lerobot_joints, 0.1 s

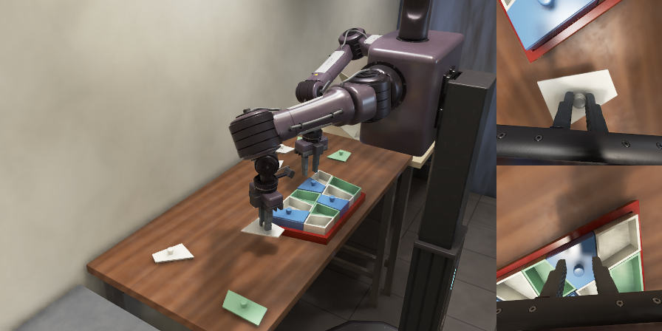R joints 85 28 -112 112 -69 -13 15, 359 -81 953, 0 0 -100, -38 -93 0, 36. L joints 81 66 -114 123 -64 -20 -152, 326 261 939, 0 0 -100, -91 42 0, 17. Torso joints 870. Base. Camera -284 1244 1739, 50 -73 -46, -83 -56 -1
{"right_j1.pos": 85.2, "right_j2.pos": 28.0, "right_j3.pos": -111.9, "right_j4.pos": 112.2, "right_j5.pos": -68.8, "right_j6.pos": -13.0, "right_j7.pos": 14.9, "right_grip.pos": 33, "left_j1.pos": 81.4, "left_j2.pos": 66.4, "left_j3.pos": -113.7, "left_j4.pos": 122.7, "left_j5.pos": -64.3, "left_j6.pos": -19.6, "left_j7.pos": -152.3, "left_grip.pos": 15, "t1.pos": 869.8, "forward.pos": 0.0, "left.pos": 0.0, "turn_left.pos": 0.0}

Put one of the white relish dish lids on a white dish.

{"right_j1.pos": 89.0, "right_j2.pos": 30.0, "right_j3.pos": -115.1, "right_j4.pos": 105.5, "right_j5.pos": -65.5, "right_j6.pos": -7.7, "right_j7.pos": -8.7, "right_grip.pos": 33, "left_j1.pos": 83.3, "left_j2.pos": 59.9, "left_j3.pos": -110.5, "left_j4.pos": 126.2, "left_j5.pos": -69.9, "left_j6.pos": -18.2, "left_j7.pos": -140.3, "left_grip.pos": 9, "t1.pos": 869.9, "forward.pos": -0.1, "left.pos": 0.0, "turn_left.pos": 0.0}
